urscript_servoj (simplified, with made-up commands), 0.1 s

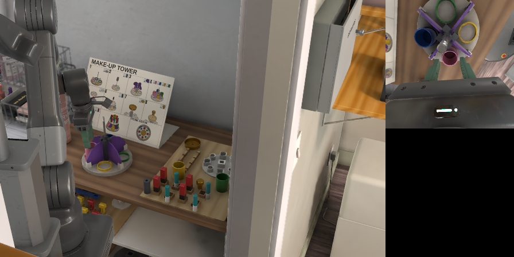R joints -14 36 103 -6 42 104, 480 20 87, 0 -8 -100, -100 -7 0, 46. Torso joints 381. Base. Camera -1002 -455 1126, 84 7 -55, 9 -100 1
servoj([-0.2416, 0.6229, 1.8044, -0.1130, 0.7300, 1.8223])
rq_move(149)
set_torso([0.381])
set_base([0.000, 0.000, 0.0000])

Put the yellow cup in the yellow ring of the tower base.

servoj([-0.2387, 0.5398, 1.7755, -0.1013, 0.8421, 1.8025])
